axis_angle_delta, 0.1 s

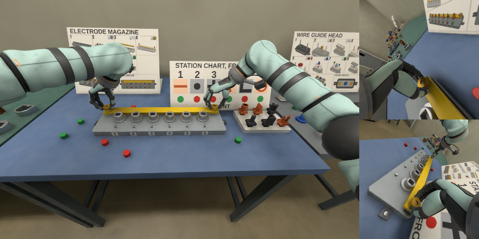R 700 -166 57, 0 0 -100, 12 99 0, 22, tips 13 21 104, 18 55 105, 4 56 104. L 705 243 56, 0 0 -100, -12 -99 0, 22, tips 13 -22 104, 18 -57 105, 4 -56 104. Base. Head -3 18. Camera 296 -5 340, 76 -5 -65, -5 -100 2

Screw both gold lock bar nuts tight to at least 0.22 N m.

right position: 0.0 0.0 0.0; rotation: 0.00 0.01 -1.00 9.1; gripper: 0.6; thumb: 0.1 1.5 -0.4; index: 0.0 -1.1 -0.3; middle: 0.0 -0.2 -0.1
left position: 0.0 0.0 0.0; rotation: 0.00 0.01 -1.00 8.6; gripper: 0.6; thumb: 0.1 -1.3 -0.4; index: -0.1 0.8 -0.3; middle: 0.0 0.3 -0.1
base: 0.0 0.0 0.0
